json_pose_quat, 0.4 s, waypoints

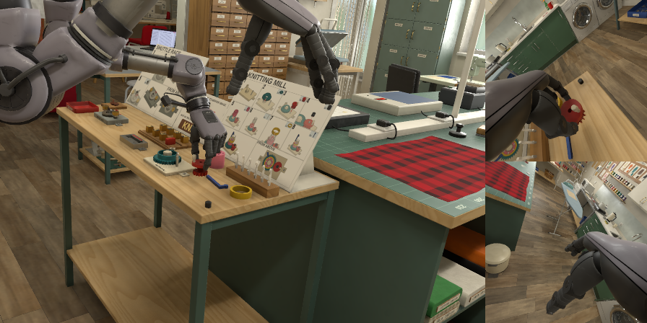R 429 -279 389, 1 0 -100, 100 0 1, 96, tips 15 -12 123, 26 105 124, 5 106 125, -16 106 122, -40 102 103. L 370 280 78, -1 1 -100, -54 84 2, 28, tips 14 -15 124, 23 -70 125, 5 -45 62, -12 -42 56, -28 -40 51. Base. Camera 303 -865 496, 14 93 -33, 99 -12 9
{"right": {"position": [0.429, -0.279, 0.389], "rotation": [0.003, 0.709, 0.705, 0.004], "gripper": 0.096, "thumb": [0.015, -0.012, 0.123], "index": [0.026, 0.105, 0.124], "middle": [0.005, 0.106, 0.125], "ring": [-0.016, 0.106, 0.122], "little": [-0.040, 0.102, 0.103]}, "left": {"position": [0.370, 0.280, 0.078], "rotation": [0.002, 0.284, -0.959, -0.007], "gripper": 0.028, "thumb": [0.014, -0.015, 0.124], "index": [0.023, -0.070, 0.125], "middle": [0.005, -0.045, 0.062], "ring": [-0.012, -0.042, 0.056], "little": [-0.028, -0.040, 0.051]}, "base": [0.000, 0.000, 0.000]}

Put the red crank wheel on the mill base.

{"right": {"rotation": [0.004, 0.709, 0.705, 0.004]}, "left": {"position": [0.347, 0.323, 0.095], "rotation": [-0.005, 0.592, -0.806, -0.005], "gripper": 0.013, "thumb": [0.017, -0.034, 0.121], "index": [0.022, -0.053, 0.120], "little": [-0.027, -0.040, 0.051]}}
